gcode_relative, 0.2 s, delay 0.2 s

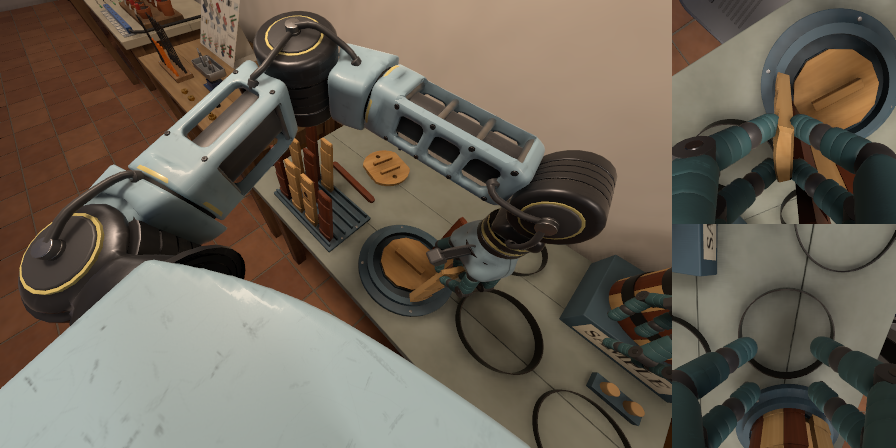R 370 -340 241, 0 0 -100, -99 13 0, 35, tips 19 -26 131, 19 26 131, -19 26 131, -19 -26 131. L 331 -76 237, 0 1 -100, 72 69 1, 4, tips 18 11 129, 19 -9 130, -19 -9 130, -19 10 130. Base. Head 32 59. Camera 111 33 628, 43 27 -86, 52 -85 0

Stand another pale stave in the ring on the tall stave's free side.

T1 G91 G1 X0.0 Y0.0 Z0.0 A0.0 B0.0 C0.0 S35.7
T2 G91 G1 X7.8 Y0.6 Z-3.4 A-0.7 B0.0 C0.1 S0.0
